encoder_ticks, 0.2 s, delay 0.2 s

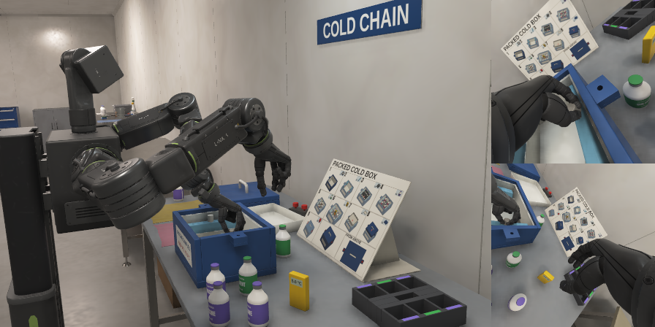R joints 144 87 -120 118 102 -73 2, 432 -339 313, 1 0 -100, 87 50 0, 34, tips 13 16 105, 20 63 105, 5 62 105, -9 34 55, -18 33 50. L joints 112 1 -118 116 61 -70 129, 417 -85 132, 0 -10 -99, -100 -3 0, 6, tips 10 -30 104, 19 -42 103, 9 -55 106, -8 -36 47, -18 -35 43. Torso joints 722. Base. Camera 40 -1280 563, 33 93 -18, 94 -34 -4
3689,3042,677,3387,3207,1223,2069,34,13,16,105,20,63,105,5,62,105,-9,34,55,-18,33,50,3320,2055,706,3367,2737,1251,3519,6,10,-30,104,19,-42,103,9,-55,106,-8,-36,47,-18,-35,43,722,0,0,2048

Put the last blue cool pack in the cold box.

3688,3043,676,3387,3206,1224,2069,34,13,15,104,20,63,105,4,62,105,-9,34,55,-17,33,51,3313,2042,689,3362,2730,1252,3547,0,14,-53,93,19,-41,103,5,-34,96,-8,-36,47,-18,-35,43,723,0,0,2048
